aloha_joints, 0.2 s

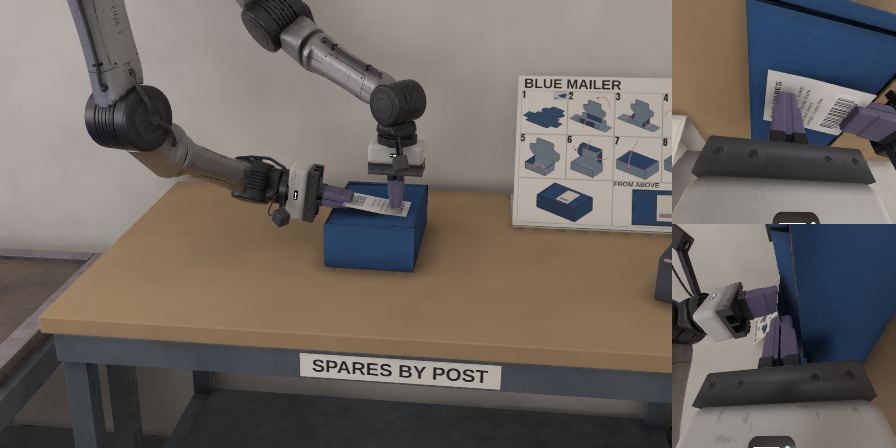R joints 5 0 -57 60 -90 -65 27, 415 -16 95, 97 -19 -14, -14 2 -99, 0. L joints 39 -4 -64 47 35 -74 -54, 505 -33 101, -1 0 -100, -98 19 1, 0. Torso joints 611. Base. Camera 415 -1511 622, -1 93 -36, 100 1 -1
[0.686, -0.074, -1.110, 0.822, 0.607, -1.292, -0.935, 0.00, 0.080, -0.005, -0.990, 1.040, -1.572, -1.129, 0.463, 0.00, 0.611, 0.000, 0.000, 0.000]

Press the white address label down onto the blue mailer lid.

[0.685, -0.093, -1.110, 0.765, 0.605, -1.252, -0.953, 0.00, 0.079, -0.005, -0.989, 1.041, -1.571, -1.128, 0.462, 0.00, 0.611, 0.000, 0.000, 0.000]
